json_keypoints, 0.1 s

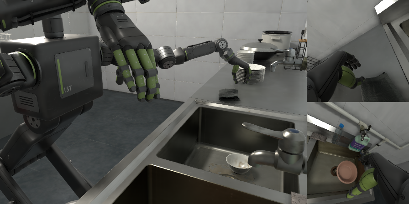R 460 -208 1109, 0 0 -100, 91 -42 0, 96, tips 15 -12 123, 21 106 124, 4 106 125, -13 107 122, -28 104 102. L 548 714 893, 9 7 -99, -93 -34 -11, 32, tips 15 -23 125, 21 -70 126, 4 -70 125, -12 -71 121, -28 -73 109. Camera 702 -600 1248, -43 83 -35, 89 45 -1
{"right": {"points": [459.9, -207.8, 1228.7, 407.7, -182.9, 1108.6, 512.7, -232.1, 1108.7], "thumb": [14.9, -12.0, 123.1], "index": [21.1, 105.6, 124.2], "middle": [4.0, 106.3, 125.3], "ring": [-12.5, 106.7, 121.6], "little": [-28.1, 104.4, 102.2]}, "left": {"points": [536.4, 705.3, 1011.9, 523.5, 705.3, 889.8, 572.0, 723.0, 895.8], "thumb": [15.1, -23.4, 124.8], "index": [20.6, -70.4, 125.6], "middle": [4.2, -70.5, 125.0], "ring": [-12.2, -71.2, 121.4], "little": [-27.5, -72.9, 109.1]}}

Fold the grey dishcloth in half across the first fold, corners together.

{"right": {"points": [459.6, -207.6, 1228.9, 407.3, -182.7, 1108.8, 512.4, -231.9, 1108.9]}, "left": {"points": [543.7, 685.1, 1009.1, 531.4, 691.9, 887.2, 577.2, 715.1, 894.9], "thumb": [15.3, -23.5, 124.7], "index": [20.7, -70.8, 125.1], "middle": [4.2, -71.2, 125.2], "ring": [-12.3, -71.5, 121.3], "little": [-27.6, -72.0, 109.2]}}
